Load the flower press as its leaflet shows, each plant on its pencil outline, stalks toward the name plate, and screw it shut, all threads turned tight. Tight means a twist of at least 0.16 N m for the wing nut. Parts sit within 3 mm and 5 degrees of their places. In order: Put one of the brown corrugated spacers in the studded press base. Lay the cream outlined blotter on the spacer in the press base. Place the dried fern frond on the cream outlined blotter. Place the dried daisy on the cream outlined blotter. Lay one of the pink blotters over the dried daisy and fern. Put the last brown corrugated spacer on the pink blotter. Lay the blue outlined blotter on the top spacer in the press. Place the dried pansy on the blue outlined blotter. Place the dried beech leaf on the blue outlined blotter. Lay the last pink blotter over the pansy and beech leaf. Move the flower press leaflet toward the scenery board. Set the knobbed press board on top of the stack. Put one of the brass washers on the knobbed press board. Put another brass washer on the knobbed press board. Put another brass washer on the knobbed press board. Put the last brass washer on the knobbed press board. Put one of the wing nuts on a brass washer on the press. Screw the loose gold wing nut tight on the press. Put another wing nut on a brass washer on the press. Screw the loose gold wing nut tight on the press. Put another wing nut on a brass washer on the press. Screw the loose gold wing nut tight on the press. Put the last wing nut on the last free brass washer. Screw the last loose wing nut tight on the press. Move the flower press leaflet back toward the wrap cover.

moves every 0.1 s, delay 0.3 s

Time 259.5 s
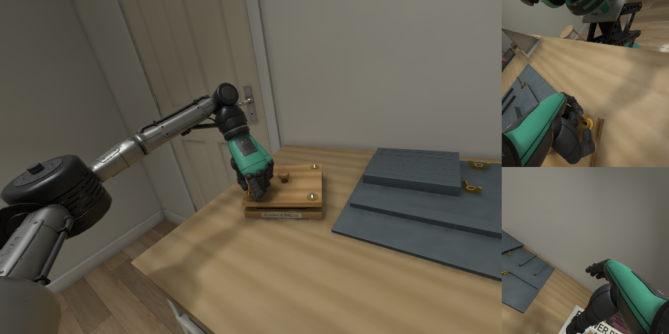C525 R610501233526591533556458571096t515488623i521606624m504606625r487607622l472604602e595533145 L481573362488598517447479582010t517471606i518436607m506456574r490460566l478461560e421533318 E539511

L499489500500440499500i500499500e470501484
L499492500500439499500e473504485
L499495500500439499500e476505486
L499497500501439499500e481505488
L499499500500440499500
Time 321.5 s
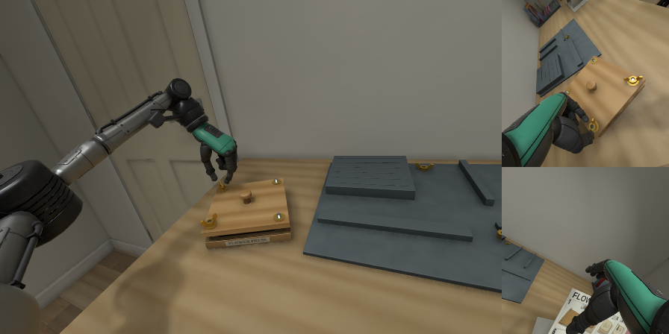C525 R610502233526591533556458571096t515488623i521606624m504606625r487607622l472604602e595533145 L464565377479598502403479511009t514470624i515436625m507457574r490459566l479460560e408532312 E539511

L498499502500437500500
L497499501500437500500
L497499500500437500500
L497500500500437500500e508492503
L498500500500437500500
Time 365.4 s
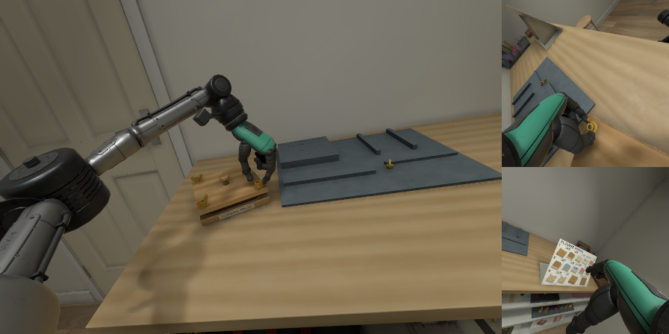C525 R610501233526591533556458571096t515488623i521606624m504606625r487607622l472604602e595533146 L487568372482598511415479549010t515471624i515436625m506456575r490460566l479461559e425530319 E539511

L501489502499454500500e474495492
L500488502499439500500e465496490
L500488502499436499500t502500500e466498488
L500492502499436499500e469501488
L500494503500437499500t502501500e474499488
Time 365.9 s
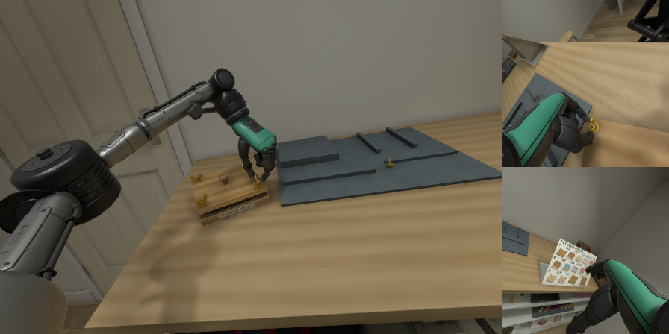C525 R610501233526591533556458571096t515488623i521606624m504606625r487607622l472604602e595533146 L487565372480598507408479534009t513470624i515436625m506456575r490460566l479461559e423528318 E539511

L499497502500437500500
L498499502500437500500
L497499502500437499500
L497500501500437499500
L497500500499437500500e509490502
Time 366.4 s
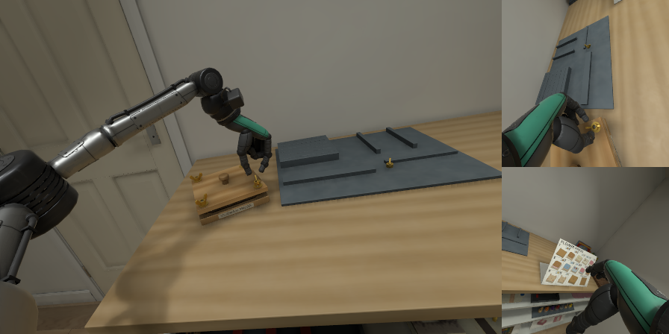C525 R609501233526591533556458571096t515488623i521606624m504606625r487607622l472604602e595532146 L486562373484598486428479434010t515471624i515436625m506456575r490460566l479461559e412527313 E539511

L498500500499437500500
L497499499499436500500
L497502498499436501500e528486508
L497503498499437501500
L499508498499450501500
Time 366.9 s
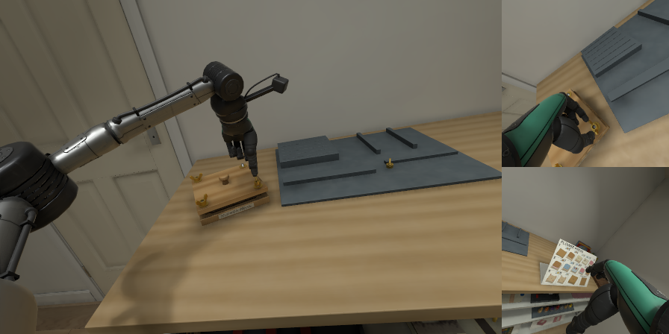C525 R609501233526591533556458571096t515488623i521606624m504606625r487607622l472604602e595532146 L486562373507598480524479405010t515471624i515436625m506456575r490460566l479461559e416524315 E539511

L499516498499473501500
L500516499499491501500
L499509500
hold
hold
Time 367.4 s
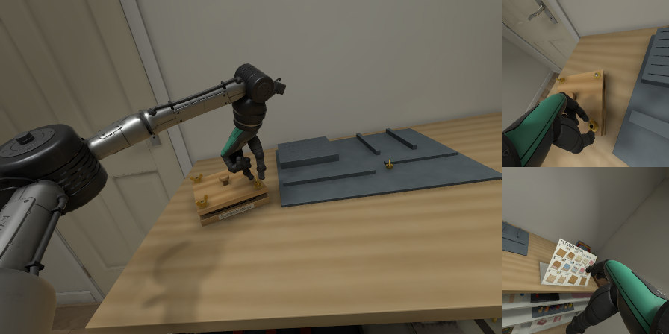C525 R610502233526591533556458571096t515488623i521606624m504606625r487607622l472604602e595533146 L485567373517598488578479441010t515471624i515436625m506456575r490460566l479461559e425522318 E539511

hold
L501500501500524500500e488500496
L501500502500548500500
L501499501500562500500
L502498501501564500500e471513491
L503499500501564500500i500501500
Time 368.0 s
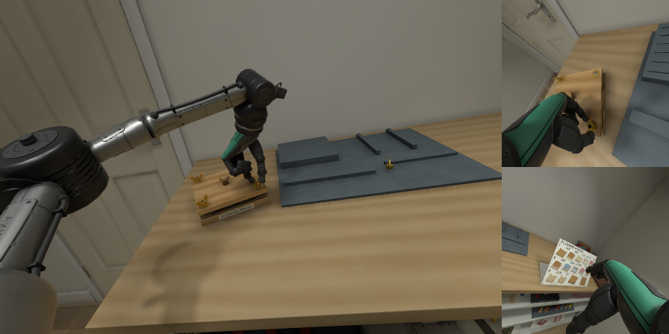C525 R610501233526591533556458571096t515488623i521606624m504606625r487607622l472604602e595533146 L486568373514598484565479427010t515471624i515436625m506456575r490460566l479461559e421523317 E539511

L503499499501564500500
L502499499501564499500e488507495
L502499499501564499500
L502499498501563499500t498499500i500502500
L502499498501563499500
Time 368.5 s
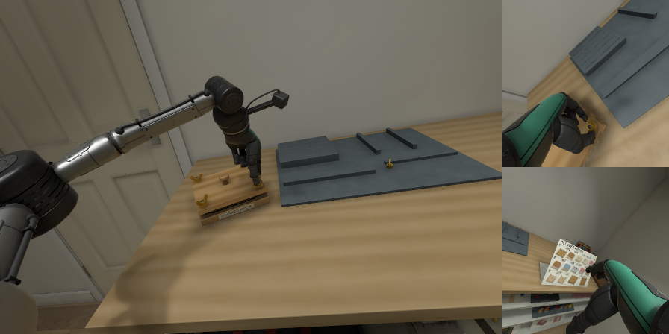C525 R609501233526591533556458571096t515488623i521606624m504606625r487607622l472604602e595533146 L486568373492598480467478408011t516471624i515435625m506456575r490460566l479461559e411528313 E539511

L502499498500564499500
L501500497500564500500t498498500e524497511
L501500497501564500500
L500499497501563500500
L499500497500564500500e539498512
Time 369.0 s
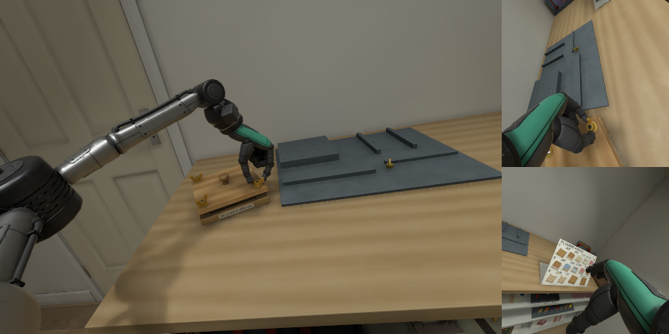C525 R609501233526591533556458571096t515488623i521606624m504606625r487607622l472604602e595532146 L487568372479598497403479487011t516471625i515436626m506456575r490460566l479461559e417530316 E539511

L499500497499557500500t497498499
L500499498499533500500
hold
hold
Li500499500
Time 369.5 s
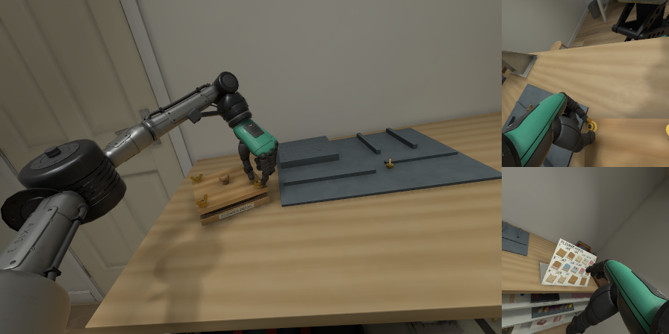C525 R609501233526591533556458571096t515488623i521606624m504606625r487607622l472604602e595532146 L486568372488598516438480575010t515471625i515436626m506456575r490460566l479461559e431528321 E539511

hold
L501499500500494500500
L501495501500476500500
L502491502500457501500
L501488503500444501500e469497491
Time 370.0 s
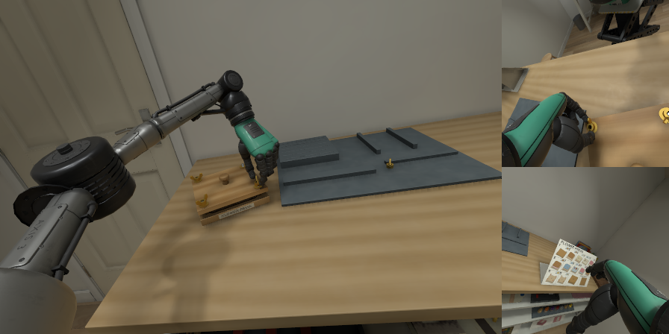C525 R609501233526591533556458571096t515488623i521606624m504606625r487607622l472604602e595532146 L486568372488598516440480577010t515471624i515436626m506456575r490460566l479461559e432529321 E539511

L500489503500439500500t501500500e467497488
L499491503500437499500t502501501e467499487
L499494502500437499500e472500488
L499497502500437499500t501501500e477500489
L499498502500437499500
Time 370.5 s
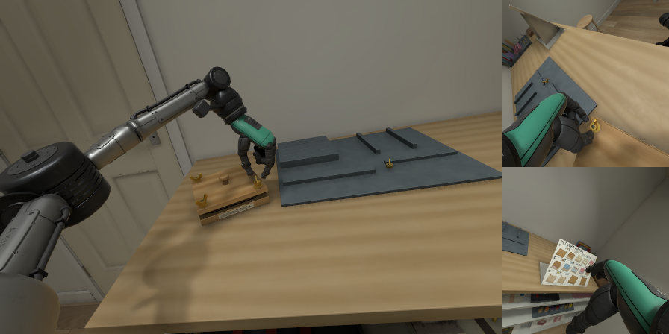C525 R610501233526591533556458571096t515488623i521606624m504606625r487607622l472604602e595533146 L487564373478598502403478509009t513469624i515436626m506456575r490460566l479461559e418528317 E539511

L498499502500437499500
L497499501500437500500
L497500500500437500500e507490501
L497500500500437500500
L497500500500437500500
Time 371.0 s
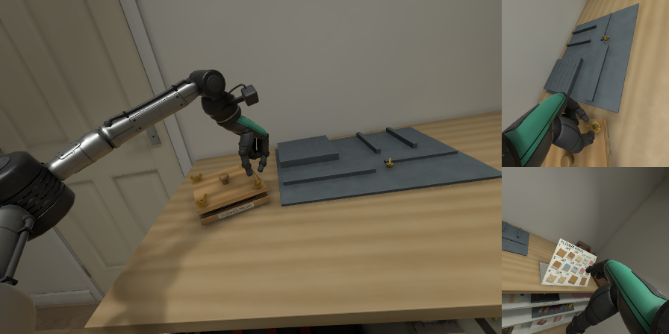C525 R609501233526591533556458571096t515488623i521606624m504606625r487607622l472604602e595532146 L486562373489598482447479418010t515471624i515436626m506456575r490460566l479461559e411527313 E539511

L497501499499436501500e528485508
L498503498499436501500
L498505497499444501500
L499513498499466501500
L500517500499494501500
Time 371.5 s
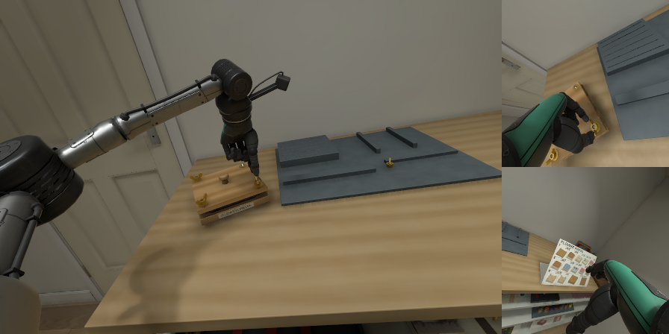C525 R609501233526591533556458571096t515488623i521606624m504606625r487607622l472604602e595532146 L485563373511598482548479415010t515471624i515436626m506456575r490460566l479461559e421521316 E539511

L500513501500526501500
L501504501500550500500e474507493
L502499501500561500500e470507490
L502498500500564500500
L502500500500564500500
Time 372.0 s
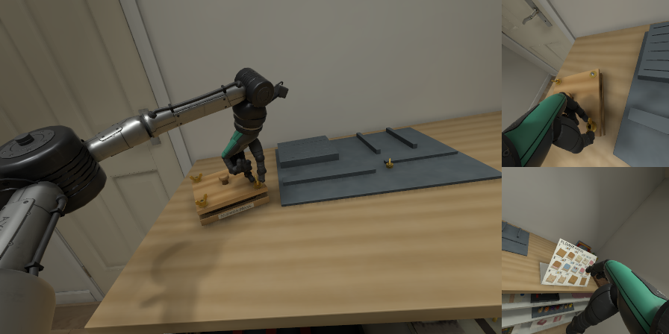C525 R609501233526591533556458571096t515488623i521606624m504606625r487607622l472604602e595532146 L485568373513598484562479424010t515471624i515436626m506456575r490460566l479461559e420523316 E539511

L503499500501564500500i500501499
L503499499501564500500e489506495
L502499498500564499500
L502498498500563499500t498499500i499501500
L502499498500563499500
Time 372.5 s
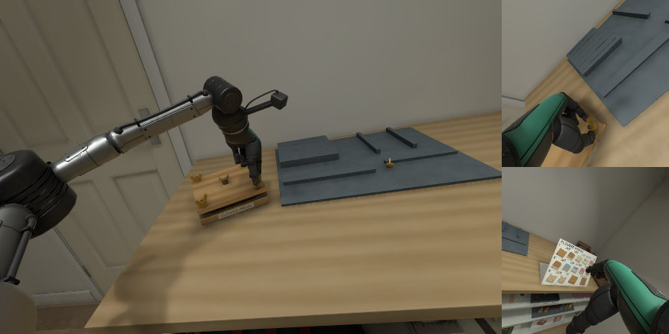C525 R609501233526591533556458571096t515488623i521606624m504606625r487607622l472604602e595532146 L486568373491598480463479410011t516471624i515435625m506456575r490460566l479461559e411528313 E539511

L501499498500564500500i500502500
L501500497500564500500e526498512
L500500497500564499500t497499500
L500499497500564499500
L499500497499564500500e540496511
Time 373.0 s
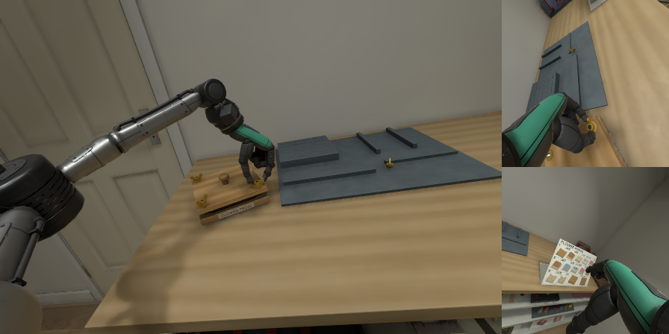C525 R609501233526591533556458571096t515488623i521606624m504606625r487607622l472604602e595532146 L486568372478598498403478491010t516471625i515435625m506456575r490460566l479461559e417529317 E539511

L500500498499557500500t497499500
L500499499499535500500
L501500499499514500500
Li500499500
Lt498499499
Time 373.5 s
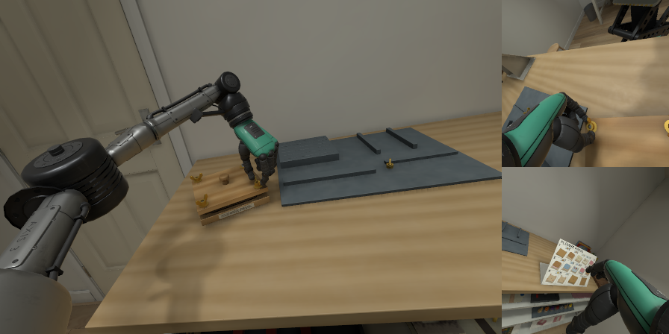C525 R609501233526591533556458571096t515488623i521606624m504606625r487607622l472604602e595533146 L486568372488598517441479578010t515471625i515436625m506456575r490460566l479461559e433528321 E539511

hold
L501496501500484500500
L502492502500461500500
L501488502500445500500e466497491
L500488502500440500500e464496489
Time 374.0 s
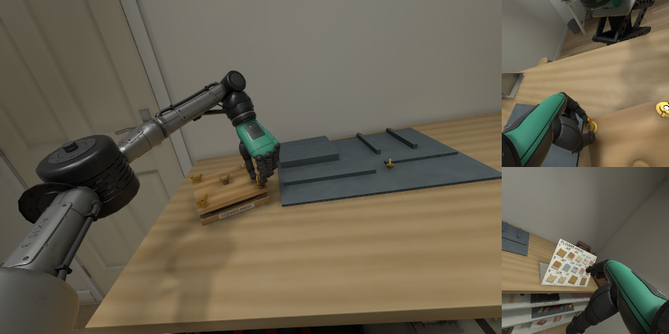C525 R609501233526591533556458571096t515488623i521606624m504606625r487607622l472604602e595533146 L487568372488598517445479581010t515471624i515436625m506456575r490460566l479461559e433528321 E539511

L500489502500439499500t502500500e466498488
L500492502500439499500e470499488
L499496502500439499500t502501500e474500489
L498498502500440499500e479500490
L498499502500440499500
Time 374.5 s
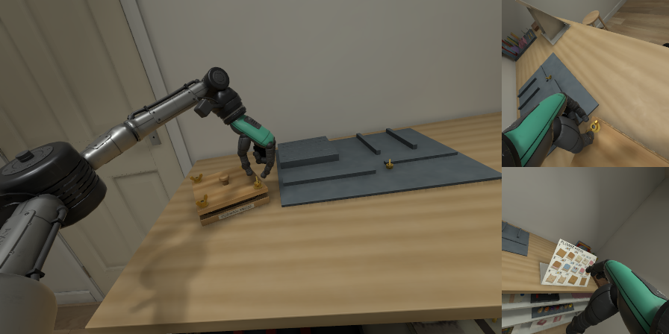C525 R610501233526591533556458571096t515488623i521606624m504606625r487607622l472604602e595533146 L487563373479598500402479502009t514470624i515436625m506456575r490460566l479461559e417528316 E539511

L498500502500440500500
L498500501500439500500
L498500501500439500500e507491501
L497499500500439500500
L497499499500439500500e521485506
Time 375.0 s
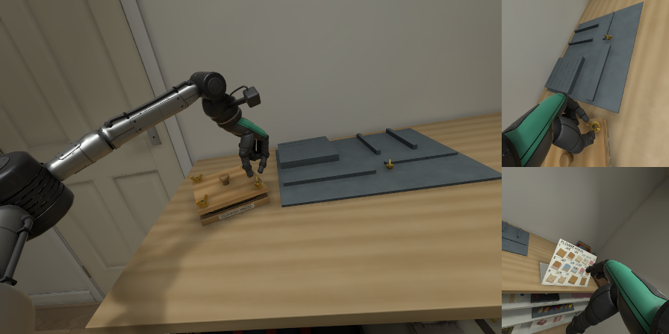C525 R610501233526591533556458571096t515488623i521606624m504606625r487607622l472604602e595533146 L486563373489598482448479417010t515471624i515436625m506456575r490460566l479461559e412527313 E539511

L498501498499439501500
L498504498499440501500
L498510498499456501500
L499516499e510499503
L500515500499511501500e494504499
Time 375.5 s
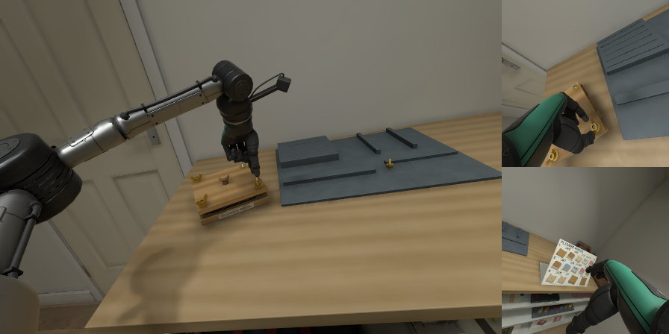C525 R609501233526591533556458571096t515488623i521606624m504606625r487607622l472604602e595533146 L486563373511598482546479414010t515471624i515436625m506456575r490460566l479461559e421521316 E539511

L501507501500538501500e481507495
L501501501500555500500e473510492
L502499501500560500500
L503500500500561500500
L503500500501561500500t498499500i500501500
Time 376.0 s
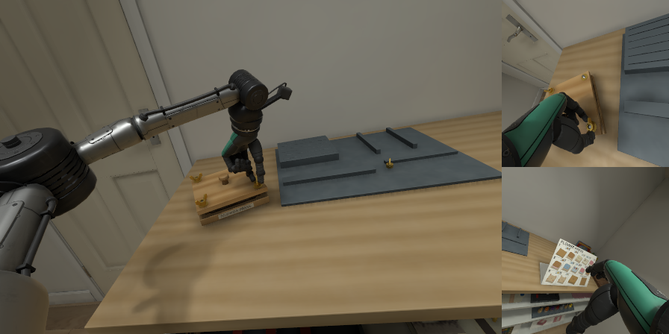C525 R609501233526591533556458571096t515488623i521606624m504606625r487607622l472604602e595533146 L486568373509598481543479412011t516471624i515435625m506456575r490460566l479461559e418523315 E539511

L503499499500561499500e488508495
L502499499500560499500
L502499498500560500500t498499500
L502500498500561500500
L502500498500561499500e517499508
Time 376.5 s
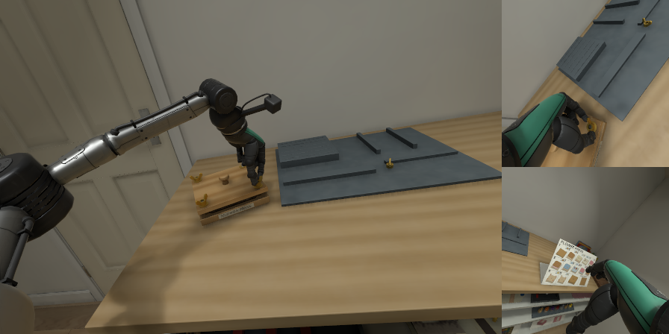C525 R609501233526591533556458571096t515488623i521606624m504606625r487607622l472604602e596532146 L486568373488598482446478419011t516471624i515435625m506456575r490460566l479461559e411528313 E539511

L501500497500561499500t497498500
L500499497500561500500
L500500497500561500500
L500500498499561500500e538497511
L499500497499559501500
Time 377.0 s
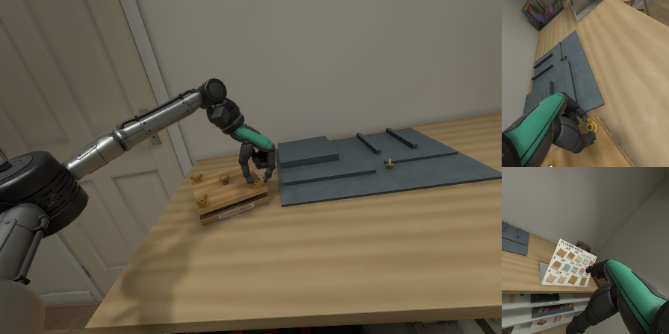C525 R610501233526591533556458571096t515488623i521606624m504606625r487607622l472604602e595533146 L487568373479598502402479506011t516471625i515436625m506456575r490460566l479461559e419529317 E539511

L500497499499527501500t497498499
L502493500499482501500
L501489502500449500500e471496493
L500487502500438500500e464496487
L499489502500436499500t501501500e465496487
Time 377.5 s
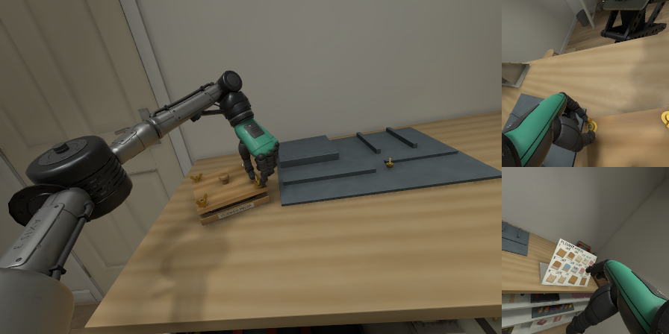C525 R609501233526591533556458571096t515488623i521606624m504606625r487607622l472604602e595532146 L486567372486598515433479571010t515470625i515436625m506456575r490460566l479461559e429528320 E539511

L500493502500436499500t502502500e469498487
L499495502500437499500
L498498502500437500500
L498499502500437500500
L498499501500437499500
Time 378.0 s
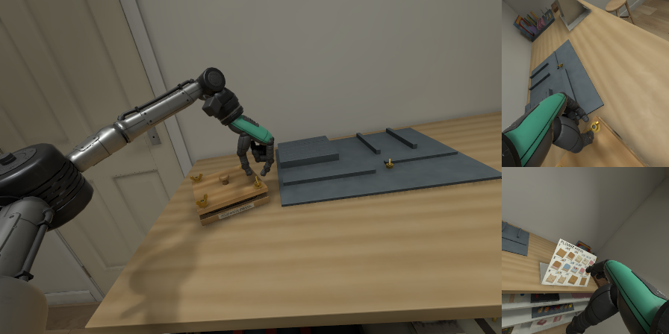C525 R609501233526591533556458571096t515488623i521606624m504606625r487607622l472604602e595533146 L487563373479598495405479477009t514470624i515436625m506456575r490460566l479461559e414527314 E539511

L497499501500437499500e503490499
L497500501500437500500
L497500500500437501500
L497501499499436501500
L497502498499436501500e530486508
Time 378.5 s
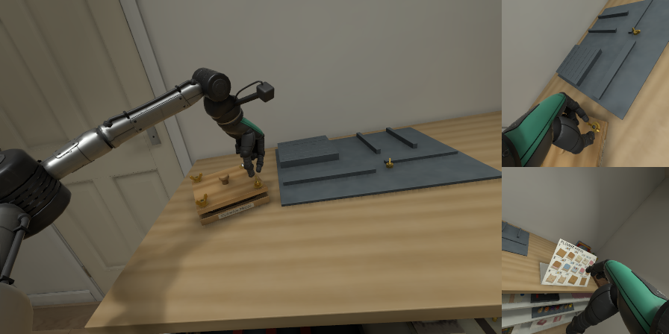C525 R609501233526591533556458571096t515488623i521606624m504606625r487607622l472604602e595532146 L486563373496598480475479405010t515471624i515436625m506456575r490460566l479461559e413524313 E539511

L498503498499437501500
L498509498500454501500
L499516498499477501500
L499515499
L500508499
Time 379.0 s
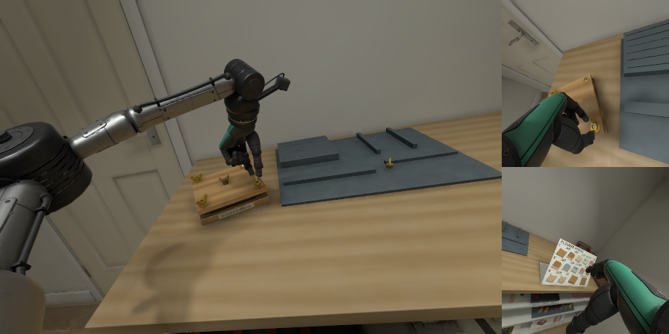C525 R609501233526591533556458571096t515488623i521606624m504606625r487607622l472604602e595532146 L485563373516598486571479433010t515471624i515436625m506456575r490460566l479461559e425519317 E539511

hold
hold
hold
L500500501500520500500e490500497
L501499502500540500500
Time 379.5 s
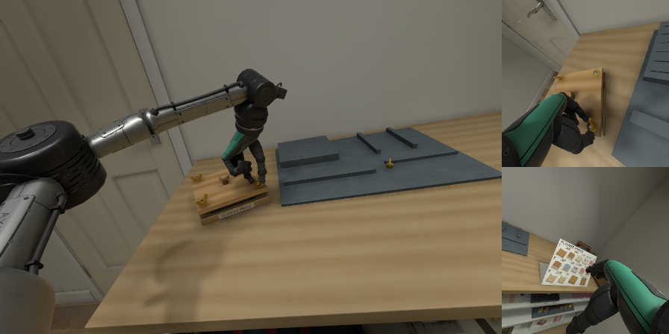C525 R609501233526591533556458571096t515488623i521606624m504606625r487607622l472604602e595532146 L485568372516598487578479441010t515471624i515436625m506456575r490460566l479461559e426521317 E539511

L501499502501552500500
L501499501501553500500e473510492
L501499500504553500500
L502498499508552500500t499499500
L501499498510552498500
